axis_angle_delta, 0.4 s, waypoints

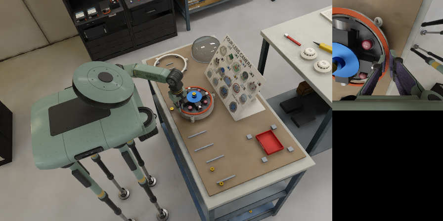R 452 92 86, 0 0 -100, -96 -27 0, 8. Base. Camera 236 -816 1312, 9 60 -80, 93 -33 -14

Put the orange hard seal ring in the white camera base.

position: 0.3 0.0 -0.2; rotation: 0.58 0.81 0.01 2.1; gripper: 0.0
base: 0.0 0.0 0.0
